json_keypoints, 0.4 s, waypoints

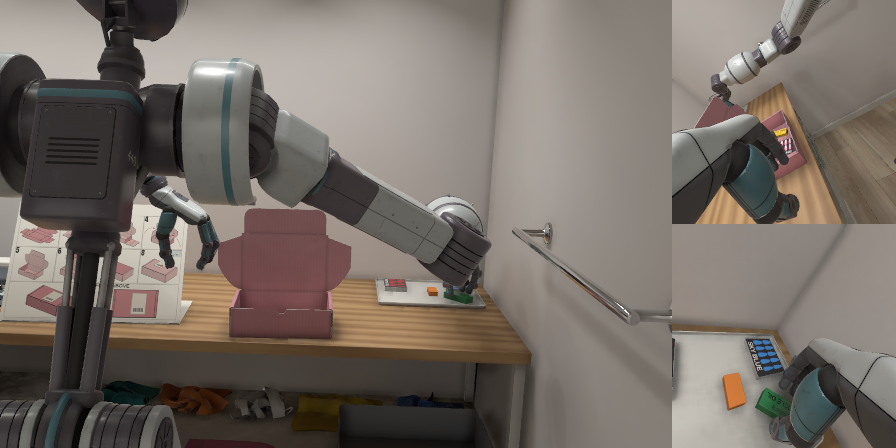R 784 -707 838, 0 0 -100, 68 -74 0, 44, tips 21 26 153, 30 90 154, 5 90 154. L 432 -30 975, 0 1 -100, -11 99 1, 47, tips 21 -24 153, 30 -92 154, 6 -92 154. Base. Camera -1030 -377 1329, 98 1 -17, 1 -100 3
{"right": {"points": [783.9, -707.6, 958.2, 762.0, -683.6, 838.3, 805.4, -731.1, 838.2], "thumb": [21.3, 25.5, 153.0], "index": [30.0, 90.4, 154.5], "middle": [5.3, 90.1, 154.3]}, "left": {"points": [431.3, -31.4, 1094.5, 427.9, 3.1, 974.8, 435.2, -63.8, 974.2], "thumb": [21.3, -24.0, 153.1], "index": [29.7, -91.7, 154.4], "middle": [6.1, -91.7, 154.4]}, "base": [0.0, 0.0, 0.000]}

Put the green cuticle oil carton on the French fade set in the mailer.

{"right": {"points": [783.6, -707.8, 940.0, 761.6, -683.7, 820.1, 805.3, -731.4, 819.9], "thumb": [21.4, 25.2, 153.0], "index": [29.9, 90.8, 154.4], "middle": [5.3, 90.2, 154.2]}, "left": {"points": [431.1, -31.4, 1094.6, 427.8, 3.0, 974.9, 434.9, -63.6, 974.3], "thumb": [21.5, -24.2, 153.1], "index": [29.6, -91.9, 154.4], "middle": [6.1, -91.6, 154.5]}, "base": [-0.1, 0.0, 0.000]}
